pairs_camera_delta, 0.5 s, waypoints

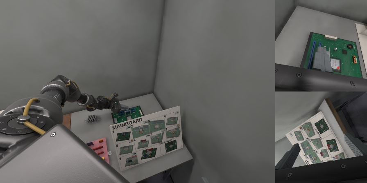R 262 417 496, -6 -22 97, -16 97 21, 110. L -86 124 936, 78 23 58, 32 65 -69, 0. Base. Head 34 43. Camera 1624, 0 -73 -69

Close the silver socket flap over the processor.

R: position x=+0 y=+0 z=-1 rotation rx=+0.1 ry=+0.0 rz=+0.0 | L: position x=+19 y=+46 z=-45 rotation rx=+0.0 ry=-0.1 rz=+0.0 | base forward=+0 left=+0 turn_left=+0.0
